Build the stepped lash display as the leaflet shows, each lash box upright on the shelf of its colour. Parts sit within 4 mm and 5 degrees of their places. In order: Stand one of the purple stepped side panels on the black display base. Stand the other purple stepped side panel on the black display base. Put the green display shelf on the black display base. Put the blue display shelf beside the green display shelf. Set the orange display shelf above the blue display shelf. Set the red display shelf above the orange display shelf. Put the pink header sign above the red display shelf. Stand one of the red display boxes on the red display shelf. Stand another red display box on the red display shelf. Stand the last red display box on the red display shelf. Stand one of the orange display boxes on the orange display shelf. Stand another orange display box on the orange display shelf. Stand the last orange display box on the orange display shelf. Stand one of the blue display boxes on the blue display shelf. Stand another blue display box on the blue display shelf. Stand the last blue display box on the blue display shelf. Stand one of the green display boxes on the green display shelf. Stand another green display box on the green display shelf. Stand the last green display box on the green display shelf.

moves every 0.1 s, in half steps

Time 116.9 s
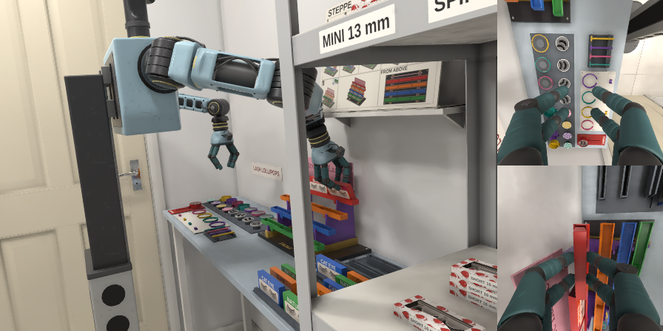C508 R562563540532594514415535461011t519487630i519514631m481514631r481487631e525492460 L473553628501600500409501458032t519524631i519476632m481475632r481524631e403479651

hold
hold
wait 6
R502498498502500498500t500504499i500492497m500492497r500507498
R506498499503500494500t500501500i500499500m500499500r500501500
R508500501503500492500t500498500i500502500m500502500r500498500
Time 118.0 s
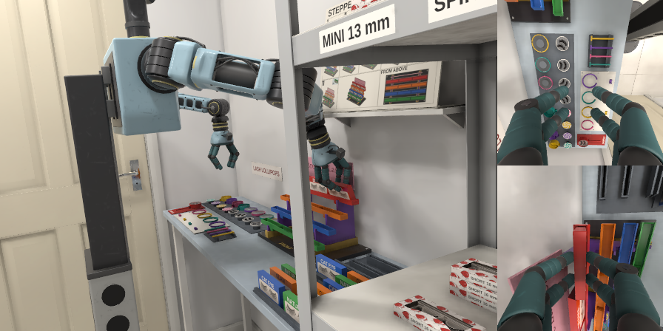C508 R563563540533593515415537462012t519486631i519514631m481514631r481486631e525492460 L473553628501600500409501458032t519524631i519476632m481475632r481524631e403479651

R508498501503500492500t500500499i500501500m500501500r500500499e502494502
R506490501503500492500t500498500i500502500m500502500r500498500
R502478500503500494500t500497500i500503500m500503500r500497500
R487466489t500496500i500503500m500503500
R470460472t500498500
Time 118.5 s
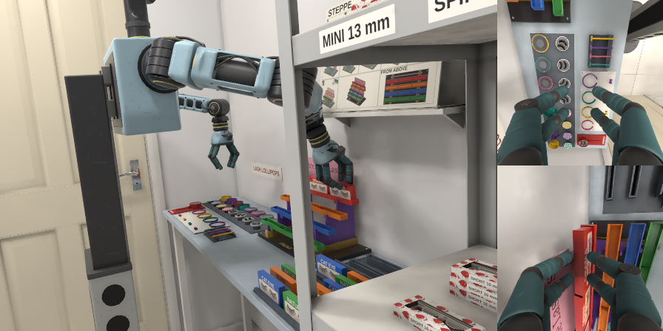C508 R564560541538591517417542462020t519482631i519518631m481518631r481482631e525490459 L474553628501600500409501458032t519524631i519476632m481475632r481524631e403479651

R447474446498500502500t500499500r500498500
R429496426497500506500r500499500
R422524408495500512500
R423542400493500517500i500498500m500498500r500502500
R427554398492500519500i500499500m500499500r500501500
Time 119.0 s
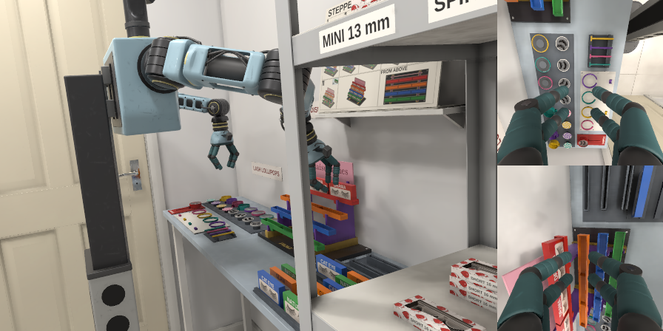C508 R550560526534593515415537462022t519481631i519519631m481519631r481481631e519488444 L473553628501600500409501458032t519524631i519476632m481475632r481524631e403479651

R427556398490500521500
R427558398490500521500t500501500
R427556398490500521500t500500501i500499500m500499500r500501500
R429556398490500521500t500503499i500494498m500494498r500506498
R429556400490500521500t499500500i500499500m500499500r500501500
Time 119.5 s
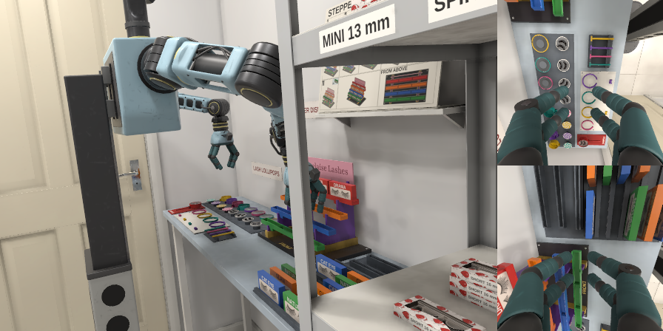C508 R534572504520598509411522460019t519482631i519517631m481517631r481483631e510487430 L474553628501600500409501458032t519524631i519476632m481475632r481524631e403479651

R429556400490500521500t500501500
R427556400490500519500t500499500i500501500r500499500
R429556402492500519500t500503499i500495499m500495499r500505499
R434558405492500519500t500501500i500500501m500500501r500499500
R447558422493500515500i500501501
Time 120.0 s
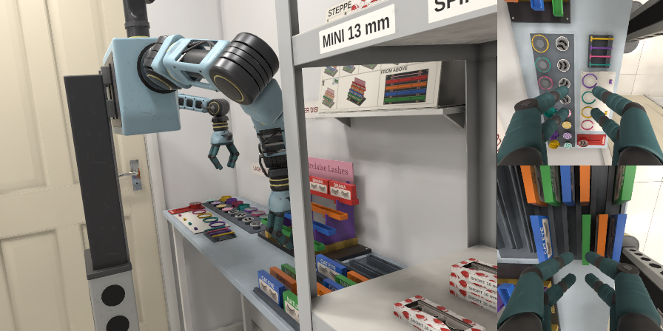C508 R519585483505600503409506459014t518484630i519514630m481514631r481486630e501485421 L474553628501600500409501458032t519524631i519476632m481475632r481524631e403479651

R461556443495500510500m500502501
R477546470497500506500m500501500
R489534487e513510513
R496520498
hold
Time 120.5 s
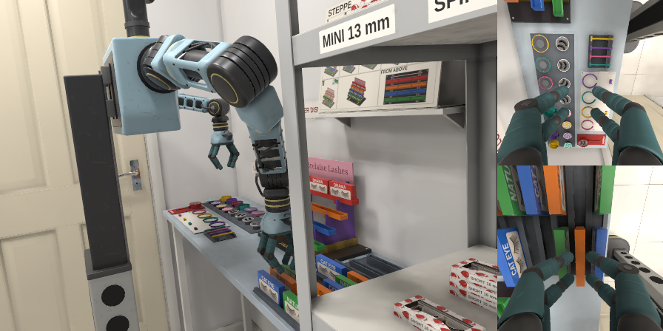C508 R514594475500600500409500459017t518483631i519516631m481516631r481483631e501486422 L474553628501600500409501458032t519524631i519476632m481475632r481524631e403479651

hold
hold
R498510498
R496520498
R496530500
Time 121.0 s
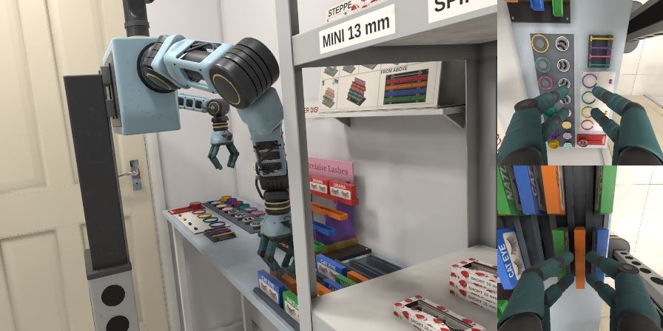C508 R513596476500600500409500459017t518483631i519516631m481516631r481483631e501487423 L473553628501600500409501458032t519524631i519476632m481475632r481524631e403478651

R498530500
R498526500
R498520498t500504500i500494500m500495500r500504500
R498512498
R498508498t500505500i500494500m500495500
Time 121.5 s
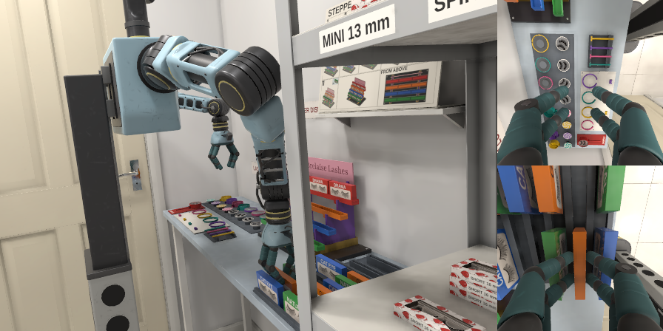C508 R513601476500600500409500459013t518485631i519514632m481515632r481485631e503490425 L474553628501600500409501458032t519524631i519476632m481475632r481524631e403478651

Rt500502499i500495498m500495498r500503499
R498500498t500506497i500489495m500489495r500510496
R498480498t500510495i500483491m500484492r500516493
R500456498i500484492
R500428500
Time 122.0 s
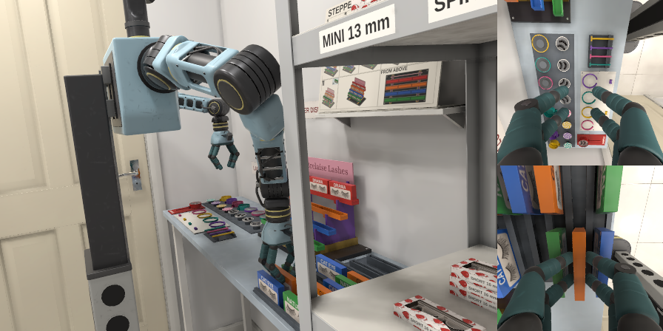C508 R513599475500600500409500459011t518486630i519513631m481513631r481486631e502488424 L474553628501600500409501458032t519524631i519476632m481475632r481524631e403479651

R498412504
R500408524
R502416550500500498500
R505436584502500496500
R508456612503500494500
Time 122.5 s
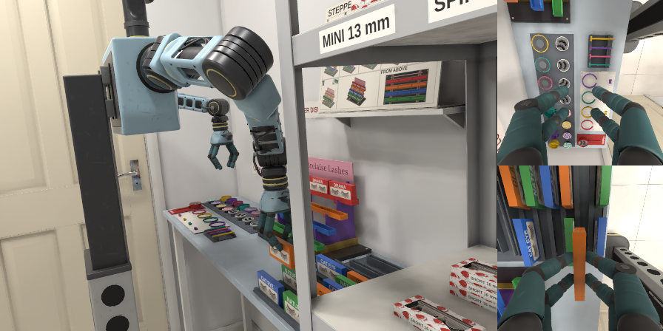C508 R514581482501600500409501459011t518486630i519513631m481513631r481486631e500483421 L473553627501600500409501458032t519524631i519476632m481475632r481524631e403479651

R509470628503500492500
R509474632503500492500e571542584
R507474632505500492500e568538593
R507472632505500492500e562534597
R507472630505500492500e555532604
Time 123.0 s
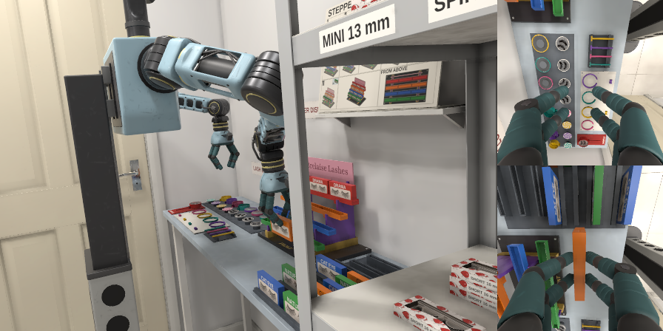C508 R517575511507600503409508459011t518486630i519513631m481513631r481486631e514492438 L474553628501600500409501458032t519524631i519476632m481475632r481524631e403479651

R509472630505500492500e548528610
R509474630505500492500
R509474632505500492500
R507474632505500492500
R507472630505500492500
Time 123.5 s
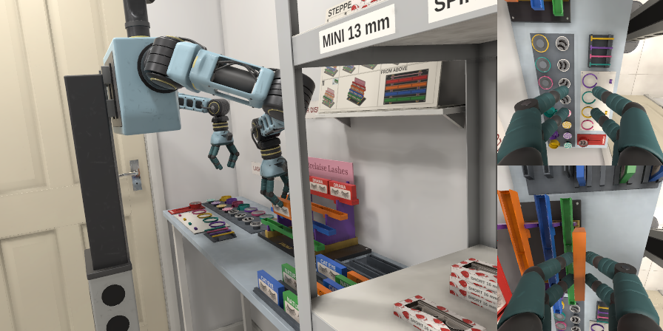C508 R520570539513599505410514459011t518486630i519513631m481513631r481486631e523497463 L474553628501600500409501458032t519524631i519476632m481475632r481524631e403478651

R507474628505498492500
R509474628505498492500
R511474630505500492500
R513474629505500492500
R521480627505500492500
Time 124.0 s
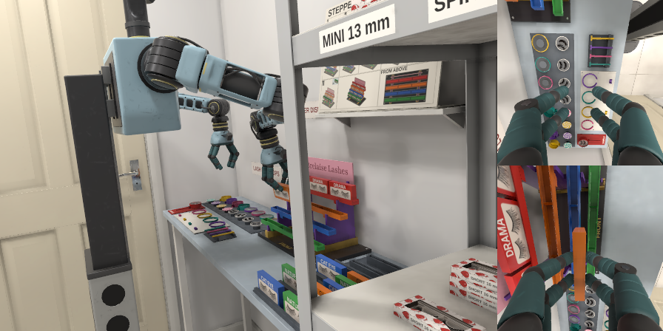C508 R523565568519598508411520459011t518486630i519513631m481513631r481486631e523499489 L473553628501600500409501458032t519524631i519476632m481475632r481524631e403478651

R528488620
R532502598
R532516572
R523526538
R513526515
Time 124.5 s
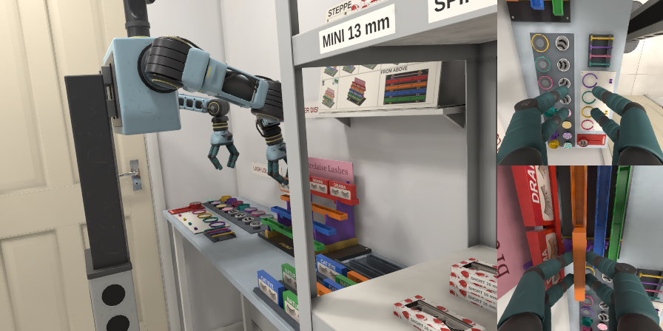C508 R529565589521597508411522460011t518486630i519513631m481513631r481486631e516498508 L473553628501600500409501458032t519524631i519476632m481475632r481524631e403478651

R504520500
R502510496
hold
R500500498502500498500
hold
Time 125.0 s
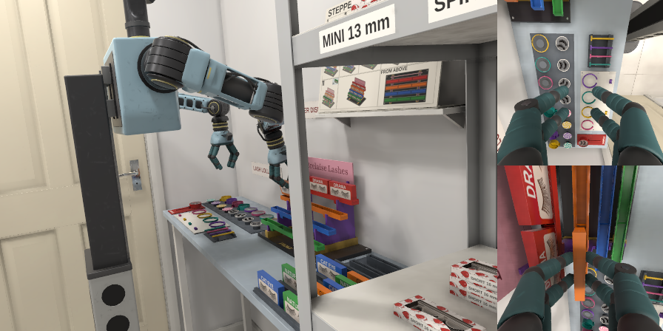C508 R529568589521597509412523460011t518486630i519513631m481513631r481486631e515499509 L473553628501600500409501458032t519524631i519476632m481475632r481524631e403478651

R500498496
hold
hold
hold
hold
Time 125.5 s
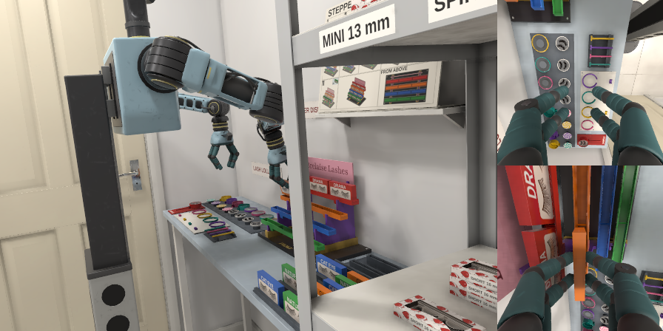C508 R530568589522597510412524460011t518486630i519513631m481513631r481486631e515499508 L473553628501600500409501458032t519524631i519476632m481475632r481524631e403478651

R498506496
R497514494502498500500
R499520494
R500520496
R500514496
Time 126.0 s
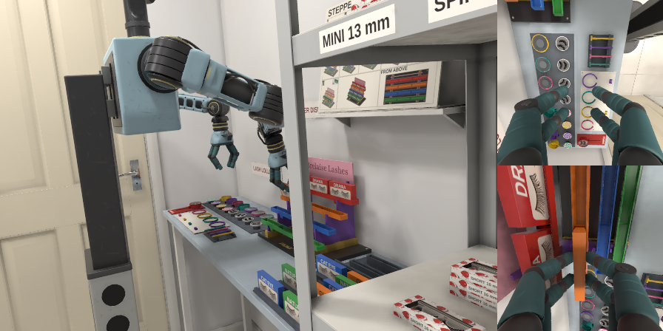C508 R530571589522597511412524459011t518486630i519513631m481513631r481486631e515500508 L473553628501600500409501458032t519524631i519476632m481475632r481524631e403478651

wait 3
Ri500485494m500486494r500516493
hold
hold
R500498496
hold
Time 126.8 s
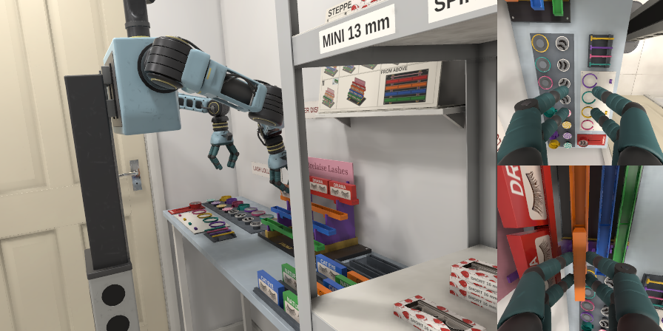C508 R530572589522597511412524459011t518486630i519513631m481513631r481486630e514501508 L473553628501600500409501458032t519524631i519476632m481475632r481524631e403478651

hold
Rt500505498i500492497m500493497r500508497
R498496496t500499500i500499500m500499500r500499500
R498494496t500498500i500502500m500502500r500498500
R498492496t500496500i500504500m500504500r500496500
R498478496i500504500m500504500r500497500
R495464492t500497500r500497500
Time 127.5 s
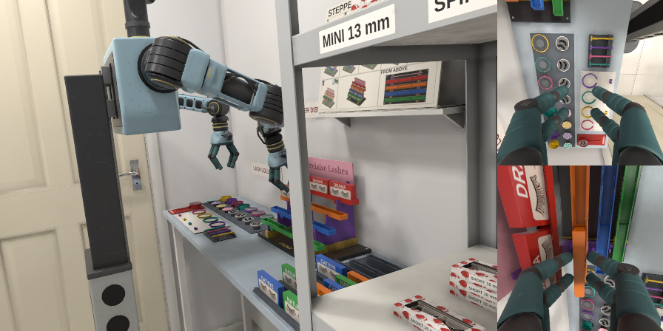C508 R529570588522597511412524459019t518482630i519517631m481517631r481482631e515500508 L473553628501600500409501458032t519524631i519476632m481475632r481524631e403478651

R476458472i500504500m500503500
R457468445500500502500
R466486413m500502500
R490502388498500504500i500500499m500501500
R515516374497500506500e533496393
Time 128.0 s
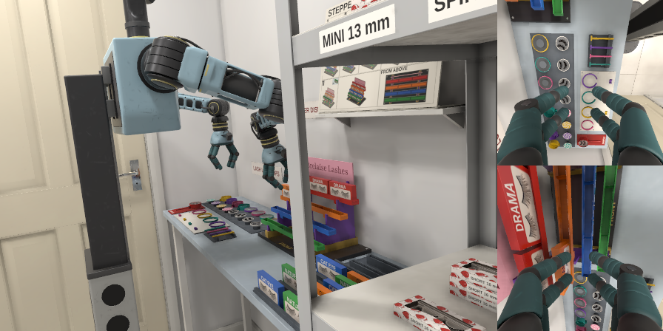C508 R525565574521597511412524459023t518480630i519520631m481520631r481480631e521499495 L473553628501600500409501458032t519524631i519476632m481475632r481524631e403478651

R529522371495500508500t500499500i500498499m500499499
R537526370495500508500t500503499i500494498m500494498r500505498
R539526372495500508500t500499500i500501500m500499500r500499500
R537526372t500502500i500496499m500495499r500504499
R537526372497502506500t500498501i500502501m500502501r500498501
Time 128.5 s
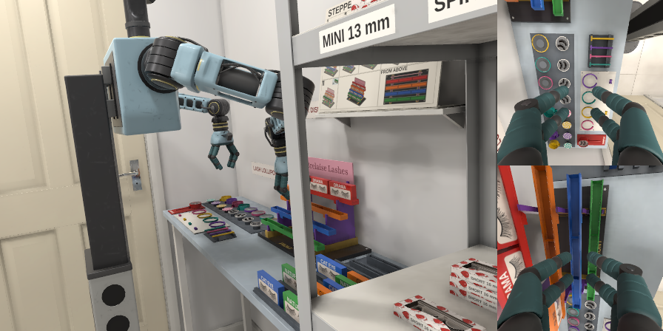C508 R532571547516598509411518459020t518481630i519517630m481516630r481482630e524498470 L473553628501600500409501458032t519524631i519476632m481475632r481524631e403479651

R537524372497502506500t500502499i500496499m500497499r500504499
R537524372495502508500t500499501i500502501m500502501r500498501
R537524374495500506500t500503499i500497499m500496499r500504499
R537526374495500506500t500501501i500502501m500502501r500499501
R539524374497500506500t500502499i500496499m500496499r500504499e471474420
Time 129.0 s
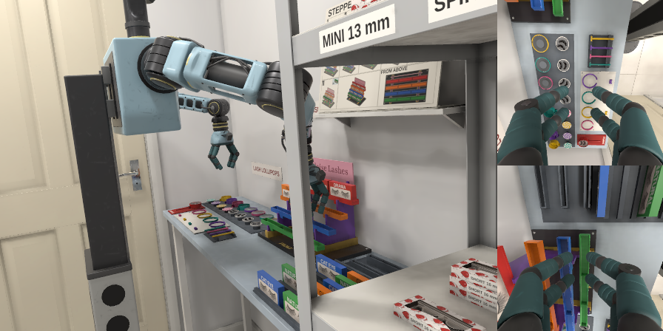C508 R540577519511599506410512459018t518482631i519516630m481516630r481484630e520494448 L474553628501600500409501458032t519524631i519476632m481475632r481524631e403479651

R537524374497500506500t500498501i500502501m500502501r500498501e470474428
R537524374497500506500t500500501r500499501e470472436
R537524374497500506500t500499501i500502501m500501501
R538524376497500506500t500503499i500495499m500495499r500505499
R540524376495500506500t500502500i500499500m500499500r500501500
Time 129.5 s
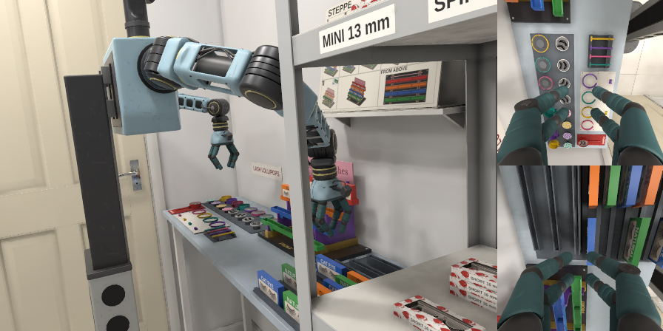C508 R548582492505600504409507458016t518483631i519515630m481514631r481485631e512489434 L474553628501600500409501458032t519524631i519476632m481475632r481524631e403479651

R537524374t500501500m500501500
R537524374496502504500m500502500r500499500
R538524376496502504500m500502500r500499500
R534528383497500506500
R528532405496500504500
